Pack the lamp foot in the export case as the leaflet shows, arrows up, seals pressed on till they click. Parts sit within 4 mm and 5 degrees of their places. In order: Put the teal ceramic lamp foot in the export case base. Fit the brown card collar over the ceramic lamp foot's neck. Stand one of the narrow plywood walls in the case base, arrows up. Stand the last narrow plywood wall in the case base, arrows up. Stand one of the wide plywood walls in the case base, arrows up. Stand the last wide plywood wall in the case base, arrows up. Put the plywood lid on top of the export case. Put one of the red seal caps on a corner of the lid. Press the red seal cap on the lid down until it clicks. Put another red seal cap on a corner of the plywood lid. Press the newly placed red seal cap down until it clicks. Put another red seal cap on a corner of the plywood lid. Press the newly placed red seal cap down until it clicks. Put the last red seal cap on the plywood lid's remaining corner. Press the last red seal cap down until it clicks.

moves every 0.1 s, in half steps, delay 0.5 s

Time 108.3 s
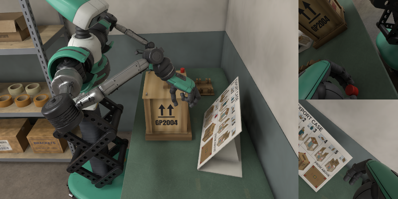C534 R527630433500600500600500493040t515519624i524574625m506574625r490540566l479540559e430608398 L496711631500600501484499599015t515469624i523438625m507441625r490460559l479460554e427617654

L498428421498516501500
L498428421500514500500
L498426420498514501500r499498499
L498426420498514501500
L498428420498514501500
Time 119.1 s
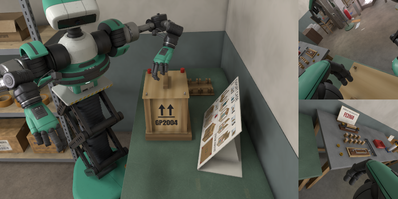C534 R422630389500600500566500425040t515519624i524574625m506574625r490540566l479540559e328608432 L512642511499600500555501583040t515481624i524426626m506426625r490460566l479461559e510611611

L588522548499464498500
L586532546499462498500
L582538545501464498500
Re500498500 L579548544502464499500e491508507
L576556541500464500500
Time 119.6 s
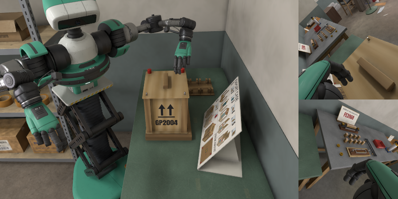C534 R422630389500600500566500425040t515519624i524574625m506574625r490540566l479540559e328607432 L537643525499600500525500597040t515481624i524426626m506426625r490460566l479461559e504614618

L571562536499464498500
L566568535501464498500
L562572534501464498500
L561574532499466498500
L561576532499466498500
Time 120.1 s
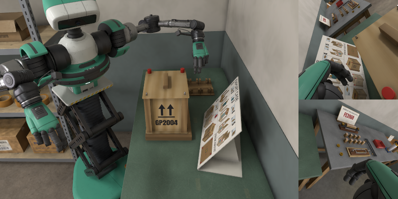C534 R422630389500600500566500425040t515519624i524574625m506574625r490540566l479540559e328607432 L560653538499600500491500600040t515481624i524426626m506426625r490460566l479461559e501615620

L561576532502466499500
L561576532502466499500
L561576531499466498500
L561576531499466498500
L561576531501466498500
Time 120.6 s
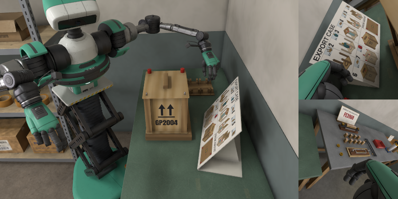C534 R422630389500600500566500425040t515519624i524574625m506574625r490540566l479540559e328607432 L578673548499600500458500591040t515481624i524426626m506426625r490460566l479461559e503615619

L561574531501466498500e539504447
Re502504499 L558570529499468498500e539508439
L543556521499476498500
L524542510501486498500
L509522502
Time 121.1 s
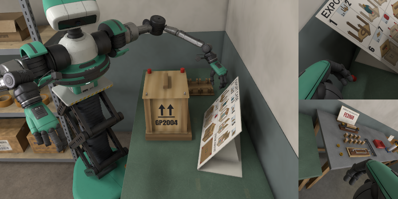C534 R422630389500600500566500425040t515519624i524574625m506574625r490540566l479540559e328607432 L595693557499600500432499573040t515481624i524426626m506426625r490460566l479461559e511615610

hold
L500500500
hold
L499504498t500498500i500504500m500503500
L501520498t500495500i500506500m500505500
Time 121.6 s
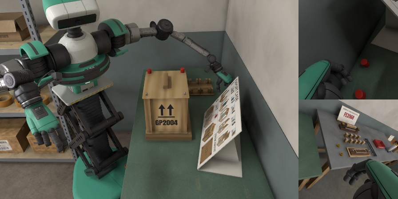C534 R422630389500600500566500425040t515519624i524574625m506574625r490540566l479540559e329608432 L606709563500600500418500557040t515481624i524426626m506426625r490460566l479461559e517618599

L502538499m500505500
L502546499t500496500i499506500m500505500
L502542499t500497500i499506500m500505500
L500526500t500497500i500506500m500505500
Lt500496500i500506500m500505500
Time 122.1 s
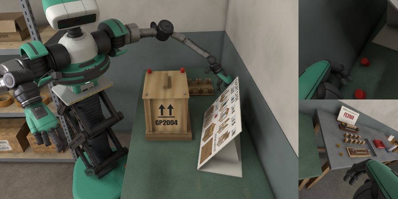C534 R422630389500600500566500425040t515519624i524574625m506574625r490540566l479540559e329608432 L606710563500600500418500557038t515480624i524428626m506427625r490460566l479461559e518619598

Lt500496500i500506500m500505500
Lt500496500i500506500m500505500
Lt500501500i500502499m500505500
Lm500505500
Lm500505500
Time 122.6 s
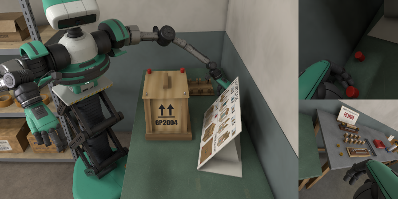C534 R422630389500600500566500425040t515519624i524574625m506574625r490540566l479540559e329608432 L606720563500600500418500557023t515474624i524437626m506435625r490460566l479461559e519625593

Lm500505500
Lm500506500
Lt501494499i500501500m500501499
Lt500492498i499502499m500501498r500499498l500500498
Lr500500497
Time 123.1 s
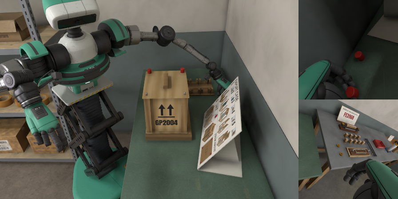C534 R422630389500600500566500425040t515519624i524574625m506574625r490540566l479540559e329608432 L606720563500600500418500557018t515474624i524441625m506443626r490460566l479461559e519625593

L500496500t500493499i499503499m500503498l501500497
L497478497t501493499i500504499m500504498r500500497
L491458492r500500497l501499498
L474444476t500492498l500500498
L456438456i499504499r500500497l500500498
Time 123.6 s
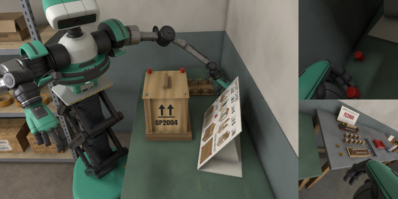C534 R422630389500600500566500425040t515519624i524574625m506574625r490540566l479540559e329608432 L606720563500600500418500557015t515473624i524441625m506445625r490460565l479461558e519625593

L447434444t500491498i499505499m499504498l500500498
L444430443499500502500t501490498m499505498r500499497l500499498
L444426443t501489498i499506498l500499498
L444424441r500499498l500499498
L444424441r500499499
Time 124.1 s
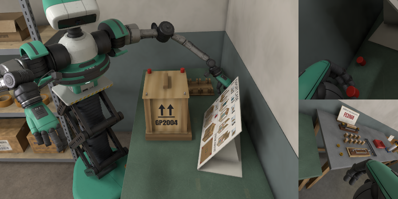C534 R422630389500600500566500425040t515519624i524574625m506574625r490540566l479540559e329608432 L602710559500600500418500557014t515472624i524441625m507445625r490460561l479460555e516616602

L446426443t501489497r500499499l500499499
L446428441
L443428439
L443428439r500499499
L441432440
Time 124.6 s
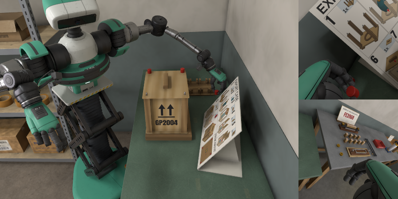C534 R422630389500600500566500425040t515519624i524574625m506574625r490540566l479540559e329608432 L587690543500600500418501557013t514471624i524441625m506445625r490459557l478459552e508615613

L438436436
L438438435
L437442433
L435448431
L434452429
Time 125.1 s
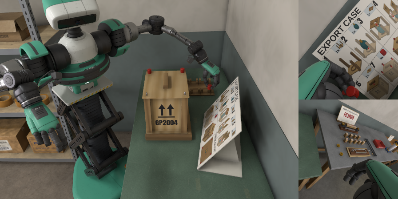C534 R422630389500600500566500425040t515519624i524574625m506574625r490540566l479540559e329608432 L572670527500600500417501556013t514471624i524441625m506445625r490458556l478458551e508614614

L432458428
L431460426
L432462428
L444474443e523474443
L462486461e516480460
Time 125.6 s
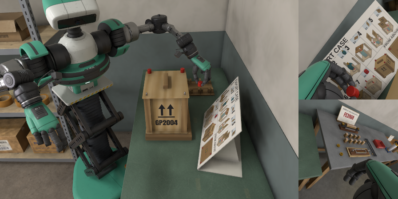C534 R422630389500600500566500425040t515519624i524574625m506574625r490540566l479540559e329608432 L554654508500600500417500556013t514471624i524441625m506445625r490458556l478458551e514610605

L482494480t501492498m500503499r499499500e508490477
L495500495t501493498e502498491
L500500500
Li499505498
Lm500502499
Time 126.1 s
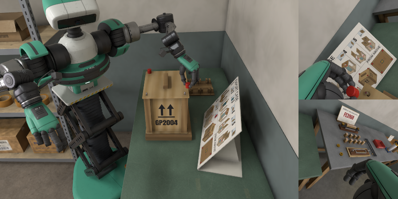C534 R422630389500600500566500425040t515519624i524574625m506574625r490540566l479540559e328607432 L538645490500600500417500556013t514471624i524441625m506445625r490458556l478458551e521604590

L500502500
L501506502
L501510502
L501512502
L501512502
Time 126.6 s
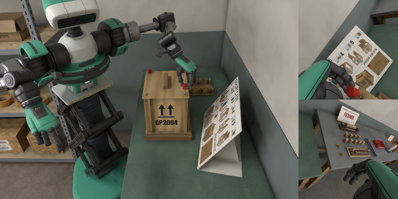C534 R422630389500600500566500425040t515519624i524574625m506574625r490540566l479540559e328607432 L536645489500600499417500556014t514472624i524441625m506445625r489457556l478458551e521604589

L501510502
L500510500
L500510500
L500510500
L500510500
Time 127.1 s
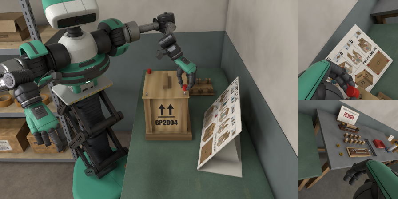C534 R422630389500600500566500425040t515519624i524574625m506574625r490540566l479540559e328607432 L536648489500600499417500557014t514472624i524441625m506445625r489457556l478458551e521604590

L498510501
L498510501
L500512500
L502510499
L500506500
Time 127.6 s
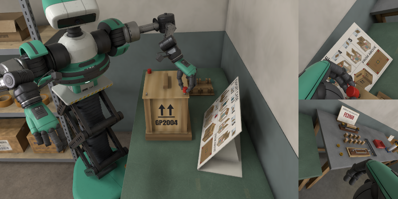C534 R422630389500600500566500425040t515519624i524574625m506574625r490540566l479540559e328607432 L536650489500600499418500557014t514472624i524441625m506445625r489457556l478458551e521605590

L500502500
hold
hold
L500498500t501495499i499503499m500501499
L500496500t500499500i500501500m500501500
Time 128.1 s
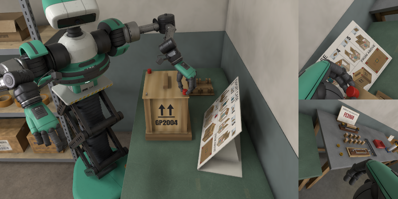C534 R422630389500600500566500425040t515519624i524574625m506574625r490540566l479540559e328607432 L536653489500600499418500557014t514472624i524442625m506445625r489457556l478458551e521606590

L500494500t500501500i500499500m500499500
L500492500t500501500i500498500m500498500
L500480500t500502500i500498500m500497500
L503470497t500502500i500497500m500497500
L519474486t500507500i500492500m500490500r500501502l500501502
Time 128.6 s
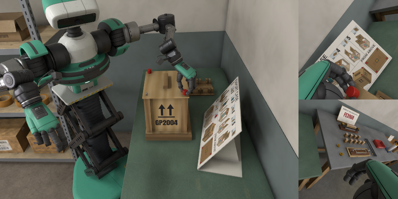C534 R422630389500600500566500425040t515519624i524574625m506574625r490540566l479540559e328607432 L536653489500600499418500557015t514473624i524441625m506445625r489457556l478458551e521606590

L533484478t501509500i500488500m500484500r501503504
L528502482502500499500t501506500i500489500r500502506l501502505
L514516490t501501500r500500504l501501503
L503522497r500500503
L500520500r500500502l501501503e501500502
